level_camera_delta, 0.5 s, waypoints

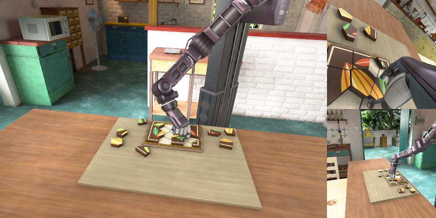R 83 465 638, 0 100 0, 73 0 -69, 30, tips 13 10 104, 13 68 105, 5 36 62, -8 34 54, -18 33 48. Base. Camera 497, 2 48 88, 100 -4 0

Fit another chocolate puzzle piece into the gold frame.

R500475500500500500501t500500500i500500500m500500500r500500501l500500501 B500500500
